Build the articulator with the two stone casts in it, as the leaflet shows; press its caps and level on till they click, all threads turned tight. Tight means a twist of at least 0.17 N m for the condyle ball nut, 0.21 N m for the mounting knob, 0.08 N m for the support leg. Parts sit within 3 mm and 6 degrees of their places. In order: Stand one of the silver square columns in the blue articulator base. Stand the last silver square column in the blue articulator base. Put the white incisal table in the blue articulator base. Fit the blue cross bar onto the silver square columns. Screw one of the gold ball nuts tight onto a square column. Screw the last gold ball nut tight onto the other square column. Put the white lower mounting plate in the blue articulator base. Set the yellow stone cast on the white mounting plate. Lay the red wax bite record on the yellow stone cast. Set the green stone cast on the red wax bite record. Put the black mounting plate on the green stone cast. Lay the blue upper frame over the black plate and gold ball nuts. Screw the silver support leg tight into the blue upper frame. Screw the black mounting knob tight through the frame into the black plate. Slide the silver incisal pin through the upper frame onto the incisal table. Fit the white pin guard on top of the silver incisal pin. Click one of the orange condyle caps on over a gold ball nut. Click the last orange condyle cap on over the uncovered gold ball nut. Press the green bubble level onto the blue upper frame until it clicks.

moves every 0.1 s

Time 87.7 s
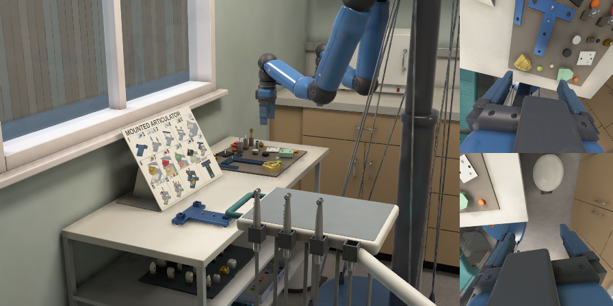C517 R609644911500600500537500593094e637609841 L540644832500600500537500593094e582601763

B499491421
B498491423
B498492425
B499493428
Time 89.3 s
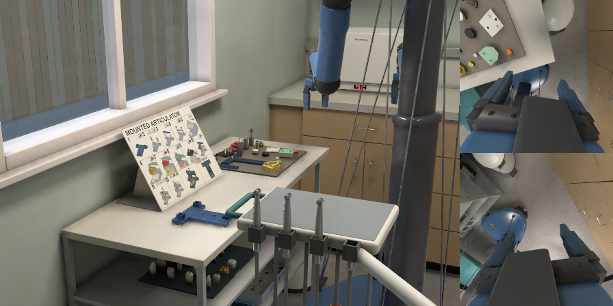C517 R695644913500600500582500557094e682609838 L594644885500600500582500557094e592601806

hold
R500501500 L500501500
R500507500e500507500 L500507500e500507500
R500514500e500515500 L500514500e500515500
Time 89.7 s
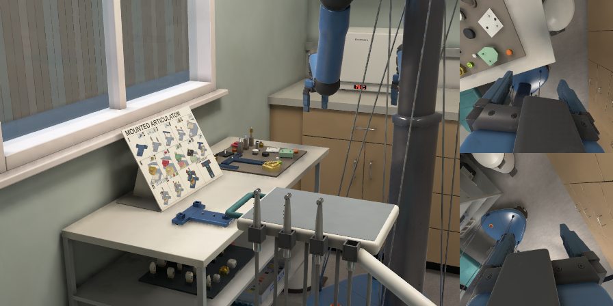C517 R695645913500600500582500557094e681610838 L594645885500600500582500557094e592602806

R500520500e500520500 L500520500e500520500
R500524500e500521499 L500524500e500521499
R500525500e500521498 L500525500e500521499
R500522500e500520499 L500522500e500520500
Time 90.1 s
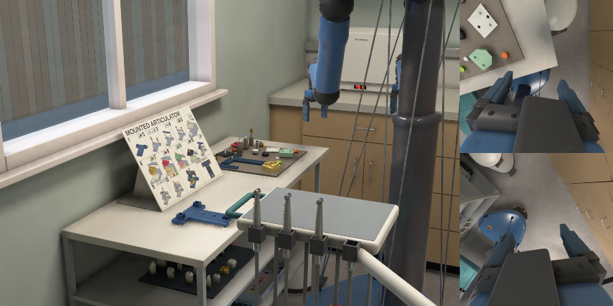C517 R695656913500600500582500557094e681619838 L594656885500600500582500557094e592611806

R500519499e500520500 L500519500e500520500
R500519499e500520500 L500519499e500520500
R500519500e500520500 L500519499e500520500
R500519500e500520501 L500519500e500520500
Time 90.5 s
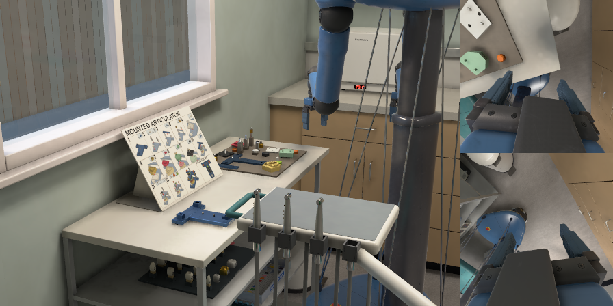C517 R695665913500600500582500557094e681628838 L594665885500600500582500557094e592620806

R500519500e500520501 L500519500e500520500
R500518500e500520500 L500519500e500520500
R500515500e500520501 L500516500e500520501
R500509500e500516502 L500509500e500515501
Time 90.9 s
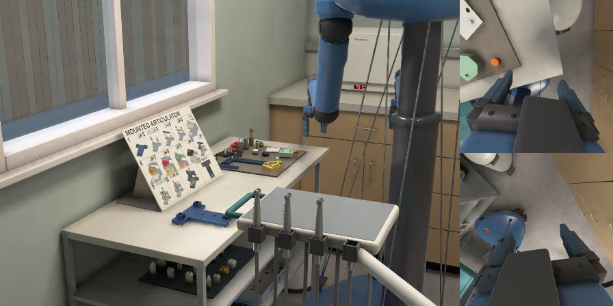C517 R695673913500600500582500557094e681637838 L594673885500600500582500557094e592629806

R500503500
L500500500
hold
hold
hold
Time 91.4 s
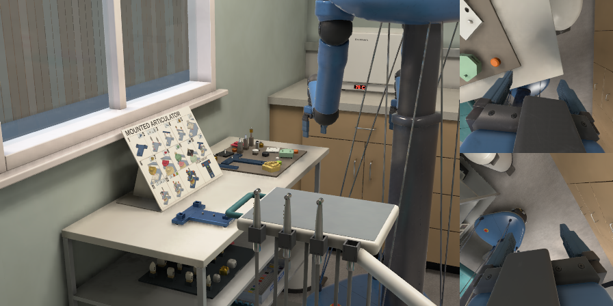C517 R695674913500600500582500557094e681638838 L594674885500600500582500557094e592630806

L492499499500498500460
L481498497501497501460
L467498495502495502460
L456497493502492502500
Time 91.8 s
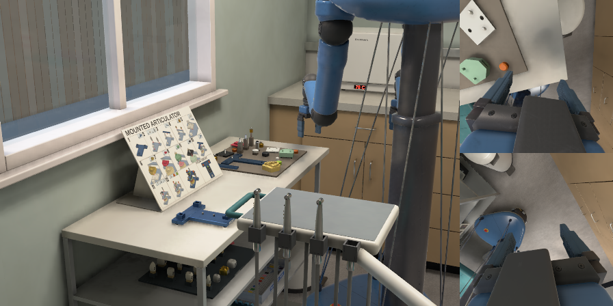C517 R695674913500600500582500557094e681639838 L585673884499600502579500561093e590631805

L449496492502491502500
R500500500 L446495491502490503460
L446495491502490503470
L447496492502490503500
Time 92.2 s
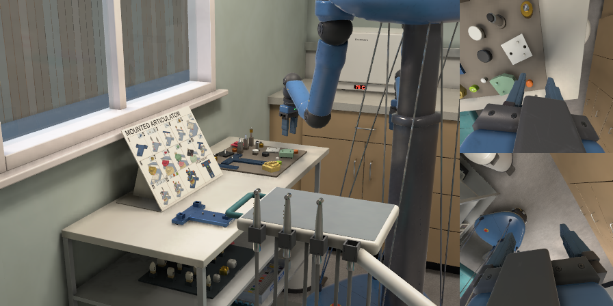C517 R695674913500600500582500557094e681639838 L562671880495600504569500572036e583632802

L446496492502490503500
L445495492502491503500
L446495492502491503500
L447495491502490503500
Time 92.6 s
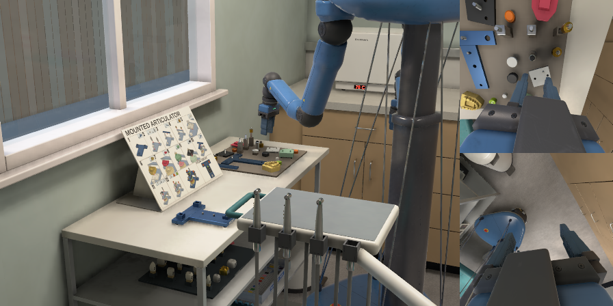C517 R695674913500600500582500557094e682639838 L537669876491599507558500582035e576631802

L448496492501490503500
L452497493501491503500
L461500494502493503500
L470502495501495502500
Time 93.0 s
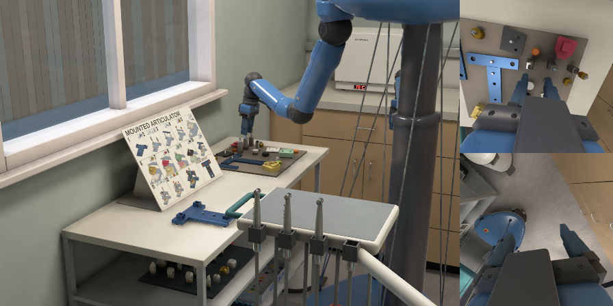C517 R695674913500600500582500557094e681639838 L516668873486599507546500589035e568628804

L481503496500497501500
L491503498501498501500
L497503500
hold
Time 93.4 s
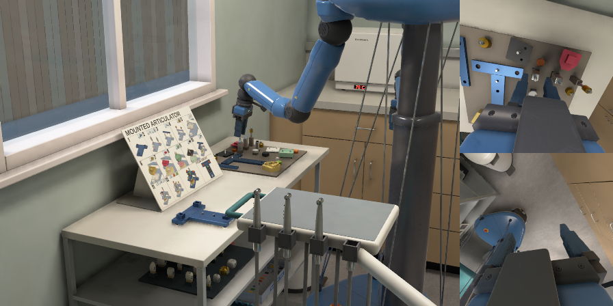C517 R695674913500600500582500557094e681639838 L511670872485599508543500590035e566627804

L500500500
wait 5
L501500500
hold
hold
hold
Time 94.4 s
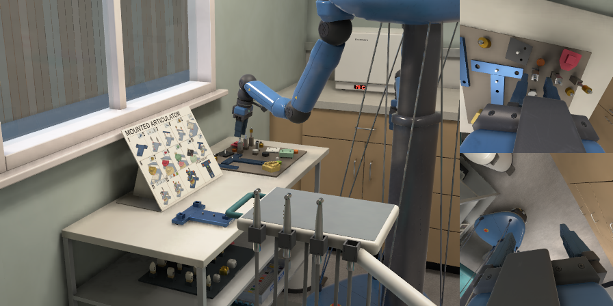C517 R695674913500600500582500557094e681639838 L511670872485599508543500590035e566627804

L500506500
L499514499
L500520499499500501500
L500521500
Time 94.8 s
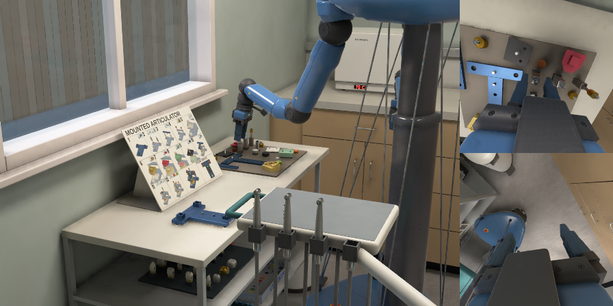C517 R695674913500600500582500557094e681639838 L511674872484599507543500590035e566628803

L500517500500500500500
L500511500
L500505500
hold
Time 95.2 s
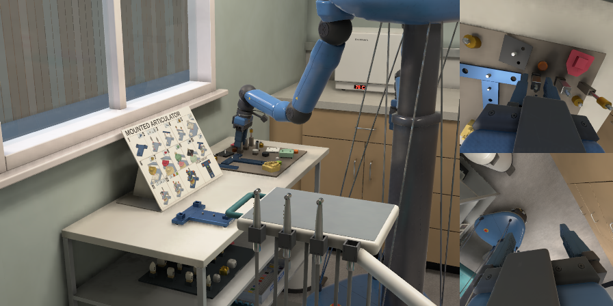C517 R695674913500600500582500557094e681639838 L511681872484599507543501590035e567628803

hold
L500500500500500500478
hold
hold
hold
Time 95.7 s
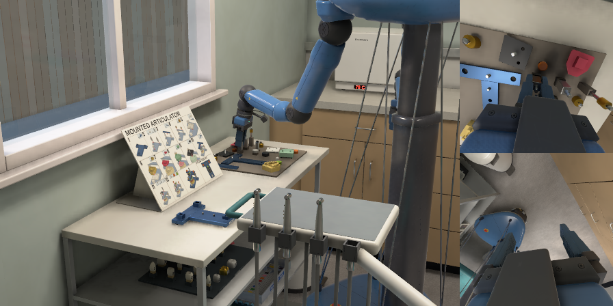C517 R695674913500600500582500557094e681639838 L511681872484599507543501590018e567628803

hold
hold
L500499499500500500493
L500499499500500500504
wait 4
L500492500
L500483499
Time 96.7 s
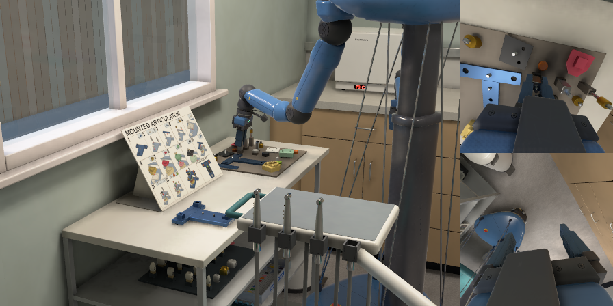C517 R695674913500600500582500557094e681639838 L511681872484599507543501590018e567628803

L499474495500498500500
L497469488500496500500
L493473472500493500500
L489482458500490500500
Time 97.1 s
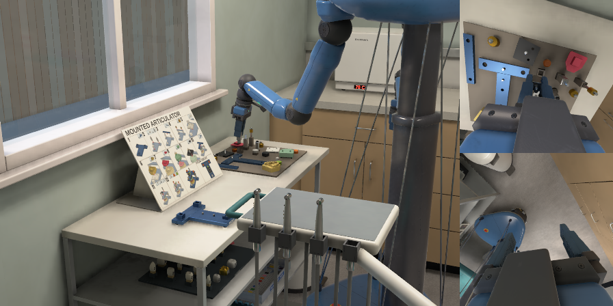C517 R695674913500600500582500557094e681639838 L509668866483598506537500593018e566629801

L487491451500489500500
L486498448499488499500
L486501448499487499500
L486501449500487500500
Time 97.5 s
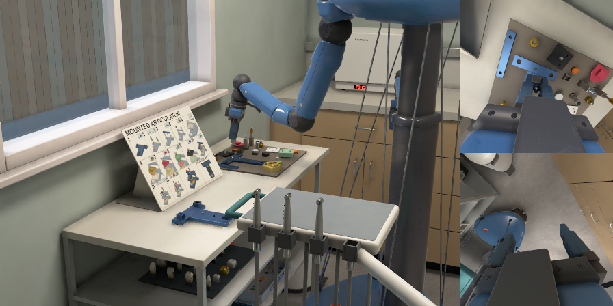C517 R695674913500600500582500557094e681639838 L503666843484599503519500598018e568633790

L486501448500487501500
L486501448499487500500
L487501449499488500500
L487501449499488500500
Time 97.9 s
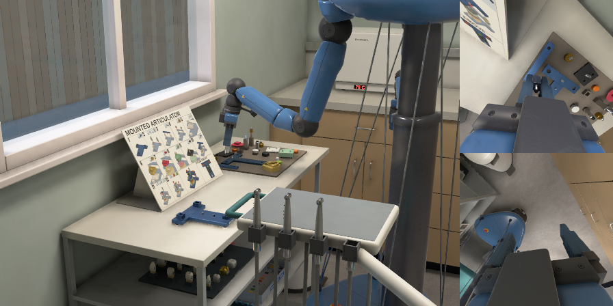C517 R695674913500600500582500557094e682639838 L497666823483599501502500600018e571636781

L486501449500487500500
L486501449500487500500
L486501449499488500500
L486500449499488500500
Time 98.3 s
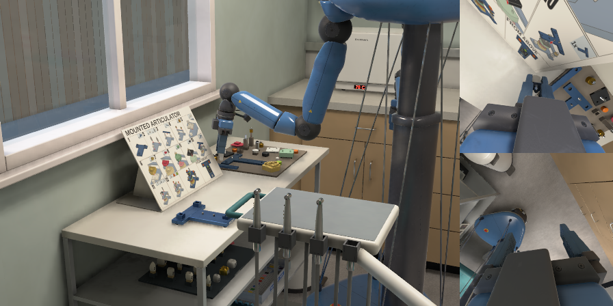C517 R695674913500600500582500557094e682639838 L491667797484599497481500598018e571636775

L486500449499487501500
L486501448499487501500
L486501449499487500500
L486500449500488500500
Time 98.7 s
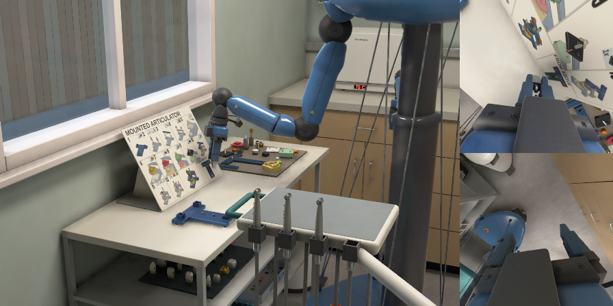C517 R695674913500600500582500557094e682639838 L484667774485599493462500592018e569636771

L486500449500488500500
L487500449499487500500
L486500449499487501500
L486500449499488501500
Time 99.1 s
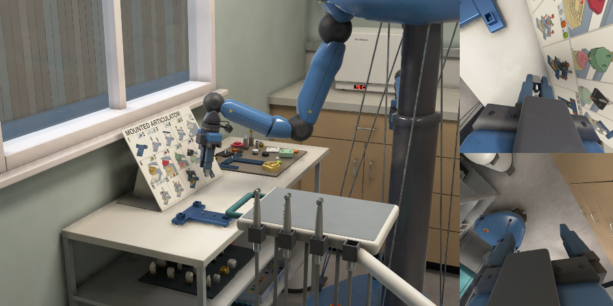C517 R695674913500600500582500557094e682639838 L479668754486599491447500584018e562634765

L487500449499488500500
L486500449500487500500
L486500449500487500500
L486500449499488500500
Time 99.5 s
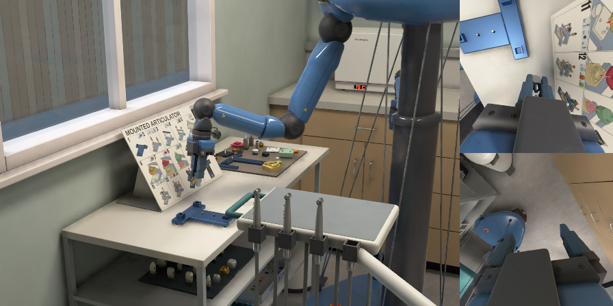C517 R695674913500600500582500557094e682639838 L472668728488599488429500571018e554630757

L486500450499488501500
L487500450499487501500
L487500450500487500500
L487500452500488500500
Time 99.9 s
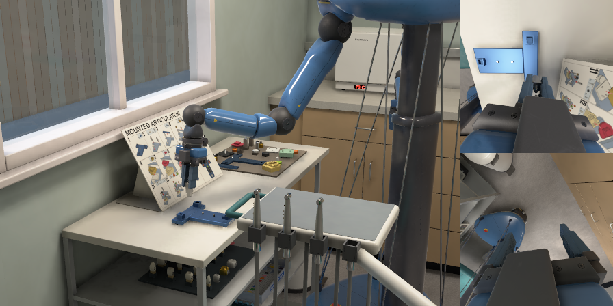C517 R695674913500600500582500557094e682639838 L466669706491599486417500556018e544622747

L488499459499490501500
L491499467499492501500
L493499477499495501500
L495499485500496500500
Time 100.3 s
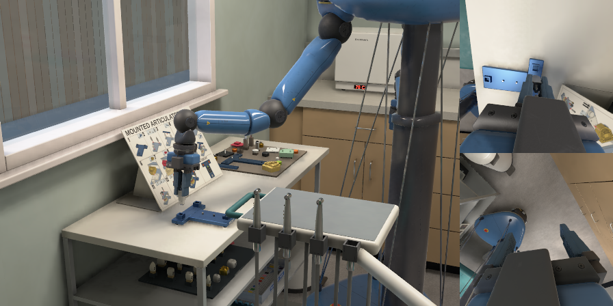C517 R695674913500600500582500557094e681639838 L462669690492598484411500545018e537614738

L498499492500498500500
L499499496
hold
hold
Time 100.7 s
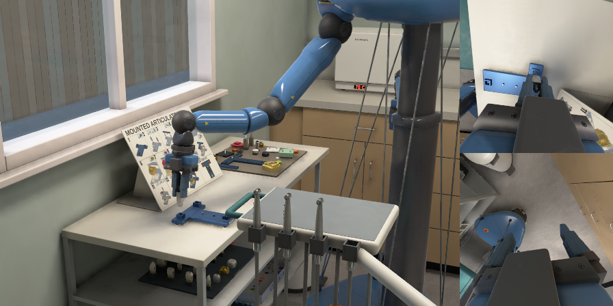C517 R695674913500600500582500557094e681639838 L462669688492598484410500543018e536612737

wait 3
L500499501
hold
hold
L500499500
hold
L500500500500499500500
L500505498
L500510497501499500500
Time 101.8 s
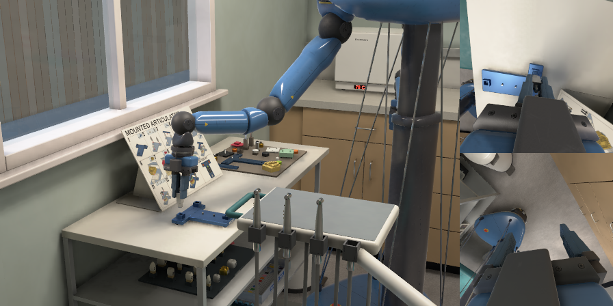C517 R695674913500600500582500557094e681639838 L461670688493598484409500543018e535612736

L500511497
L500509499
L500507500
L500506501
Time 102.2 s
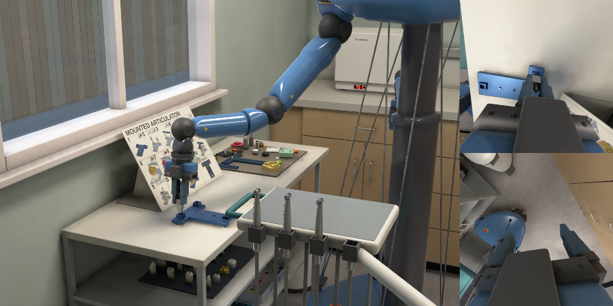C517 R695674913500600500582500557094e681639838 L461675687493599485409500542018e535611736

L500506500
L500507500
L500507500
L500507500
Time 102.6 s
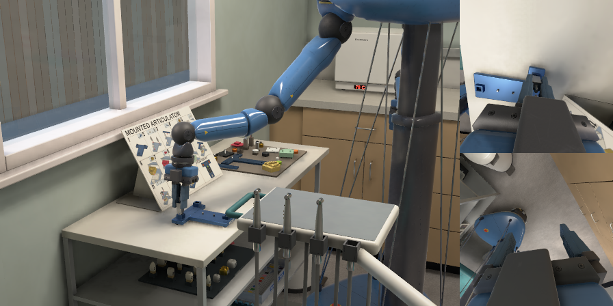C517 R695674913500600500582500557094e681639838 L461679687493599485409500542018e535611735

L500504500
hold
hold
L500501500500500500516
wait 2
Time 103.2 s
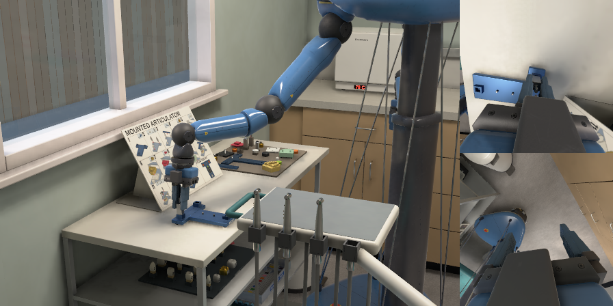C517 R695674913500600500582500557094e681638838 L461679687493599485409500542021e534611735

hold
hold
hold
L500494500
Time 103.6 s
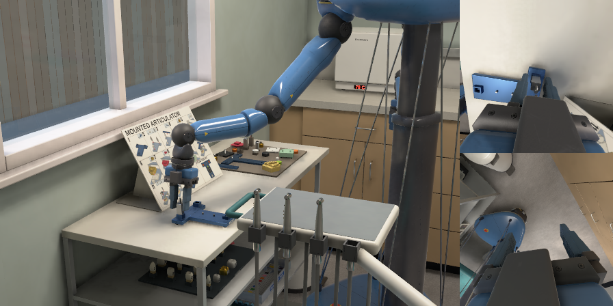C517 R695674913500600500582500557094e681639838 L461679687493599485409500542034e534611735

L500486500
L502480505500501500500
L504476514500503500500
L508480527500506499500
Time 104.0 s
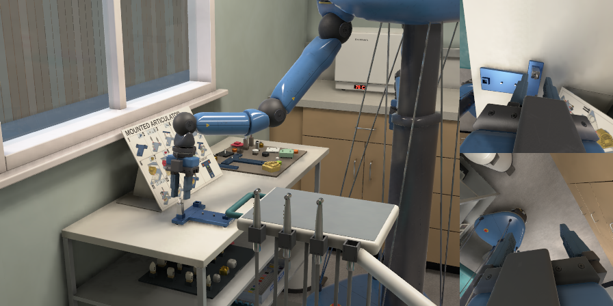C517 R695674913500600500582500557094e681639838 L462670692492599485411500545034e537614738

L512490542501509498500
L514498551501511498500
L514500553501512498500
L515500553501512498500
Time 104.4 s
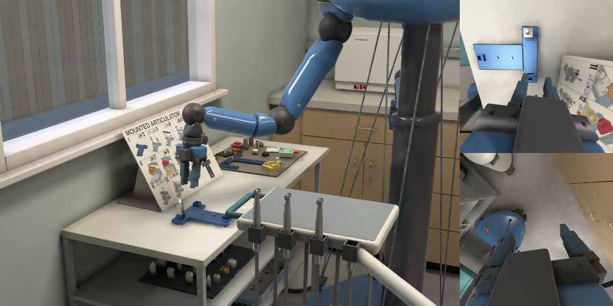C517 R695674913500600500582500557094e681639838 L468668714492599487420501559034e545624749

L515500553501512498500
L515501553501512498500
L514501553501513498500
L515500553501513498500
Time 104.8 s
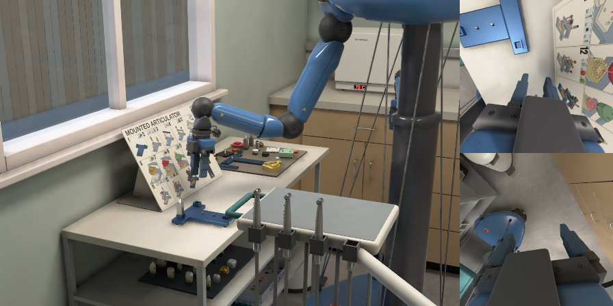C517 R695674913500600500582500557094e681639838 L475668737492599489432503574034e554630759

L515500554501512499500
L515500553501512499500
L515500553501512498500
L514500553501512498500
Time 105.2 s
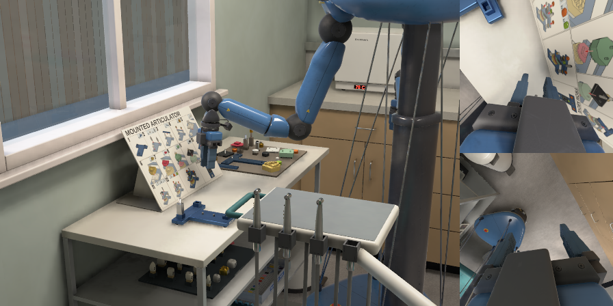C517 R695674913500600500582500557094e681639838 L482668761492599491447503585034e562634767

L514500552501512498500
L515500553501512498500
L515500553501512498500
L515500552501512498500
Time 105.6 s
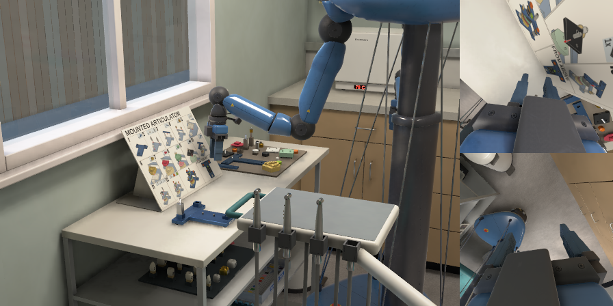C517 R695674913500600500582500557094e681639838 L488668784493600493464504593034e566635773

L514500552501512499500
L514500553501512499500
L515500553501512498500
L515499552501512498500
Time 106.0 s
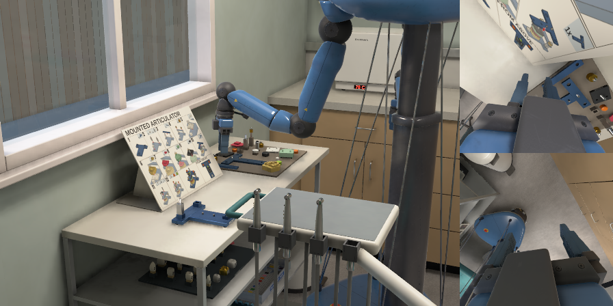C517 R695674913500600500582500557094e681639838 L495668808494600495482504598034e567635778

L514499552501512498500
L514500552502512498500
L514499552502512499500
L514499553501512499500
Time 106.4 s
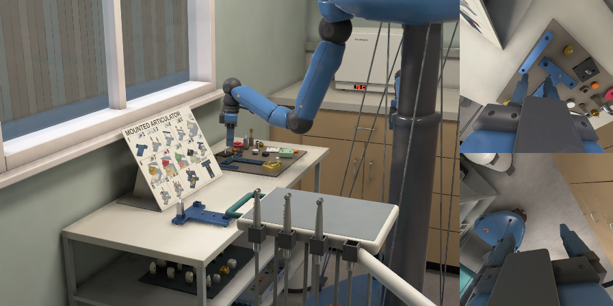C517 R695674913500600500582500557094e681639838 L501668831495600497501503600034e566633786

L515499553501512498500
L515499552501512498500
L514499551501512499500
L514499551501511499500
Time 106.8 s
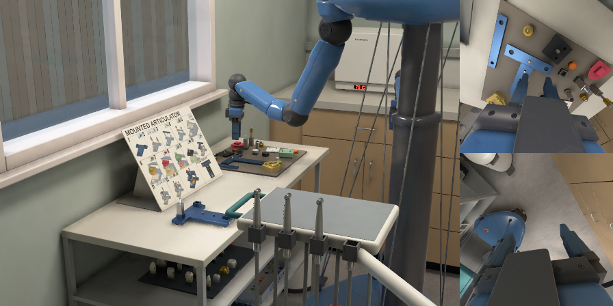C517 R695674913500600500582500557094e681639838 L508667855497600498519503598034e563629798

L515499552501512498500
L514500551501512498500
L513500548502511499500
L512501542502509499500
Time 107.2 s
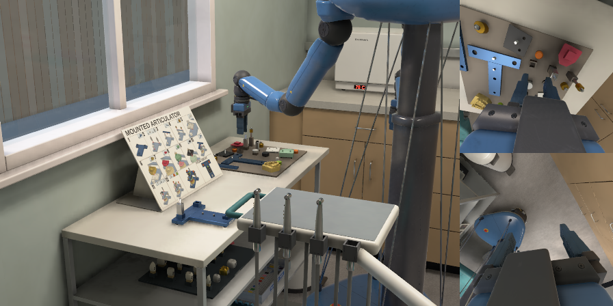C517 R695674913500600500582500557094e681639838 L514668874499600499534501594034e561622811

L509503533501507499500
L506504522501505500500
L503505511501503500500
L501504504
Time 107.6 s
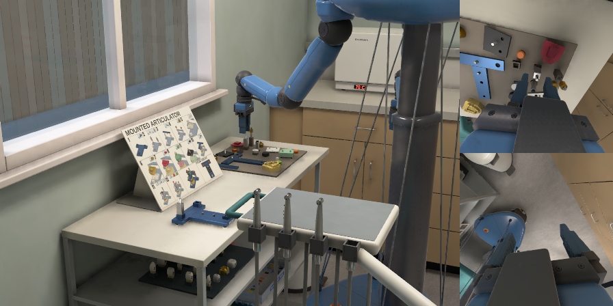C517 R695674913500600500582500557094e681639838 L517670885500600500542500591034e560617818

L500502501
hold
L500500500
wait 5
L501500499
hold
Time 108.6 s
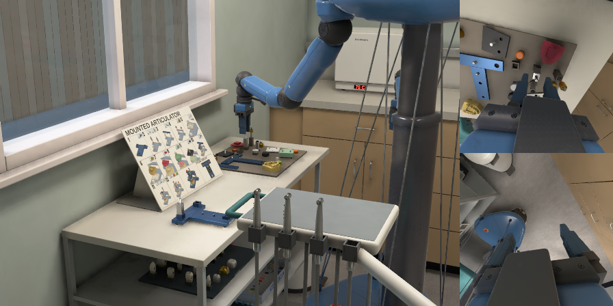C517 R695674913500600500582500557094e681639838 L517670885500600500542500591034e560617818

hold
hold
L501506500500501500500
L503514500499502500500
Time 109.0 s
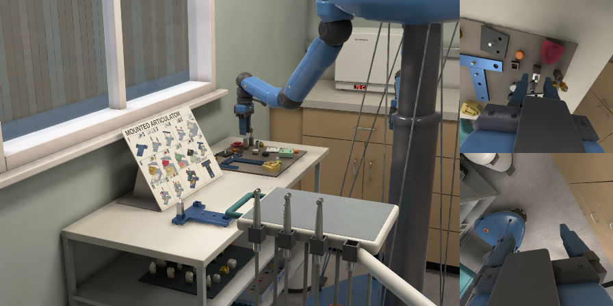C517 R695674913500600500582500557094e681639838 L517672885500600500543500590034e560617818

L503520499
L501522500
L500518500
L500511500
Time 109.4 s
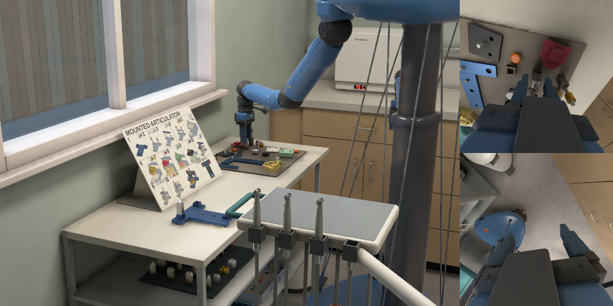C517 R695674913500600500582500557094e681639838 L518681885500600499543501590034e560617818

L500505500
hold
hold
L500499500501500500478
hold
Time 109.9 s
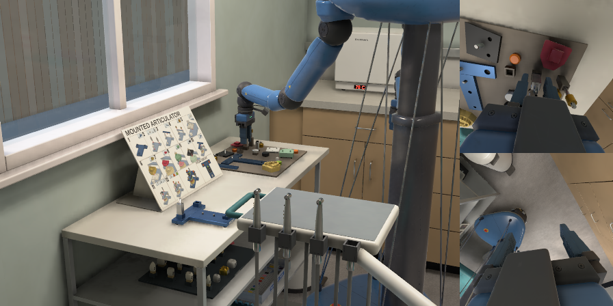C517 R695674913500600500582500557094e681639838 L518682885500600500543500590034e560617818

L500500499
hold
hold
hold
L500500500499500500493
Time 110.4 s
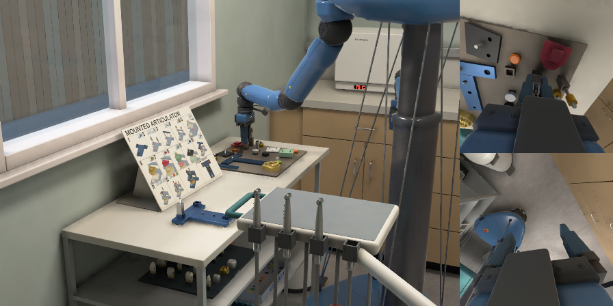C517 R695674913500600500582500557094e681639838 L518682885500600500543500590018e561618818

L500500500499500500504
hold
hold
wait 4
L500492500
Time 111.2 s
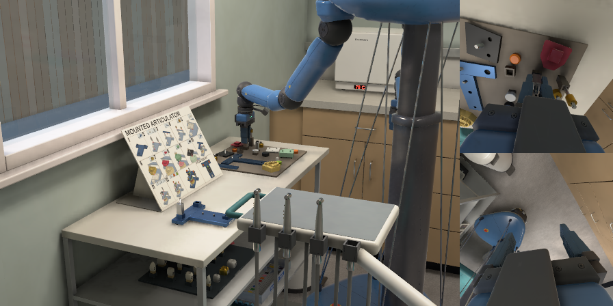C517 R695674913500600500582500557094e681639838 L518681885500600499543501590018e560617818

L500484497500499500500
L497479487500496500500
L493479474500493500500
L489486460500490500500
